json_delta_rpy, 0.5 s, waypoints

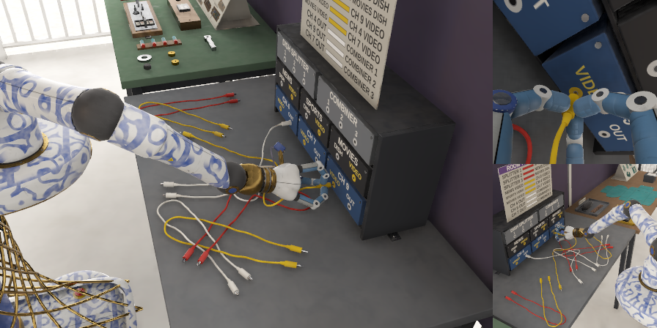R 765 -251 873, 95 -2 -30, 13 -87 48, 8, tips 0 -14 132, 6 4 129, -12 7 132. Base. Camera 318 -1066 1628, 23 76 -60, 96 -29 -1

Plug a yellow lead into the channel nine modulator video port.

{"arm": {"position": {"x": 6.9, "y": -0.1, "z": 0.4}, "rotation": {"roll": -0.1, "pitch": -1.0, "yaw": 0.4}, "grip": 0.00, "thumb": {"thumb_x": 0.0, "thumb_y": 6.0, "thumb_z": -4.0}, "index": {"index_x": -1.1, "index_y": -0.9, "index_z": -1.0}, "middle": {"middle_x": 8.0, "middle_y": -7.0, "middle_z": -7.0}}, "base": {"forward": -0.1, "left": 0.0, "turn_left": 0.0}}
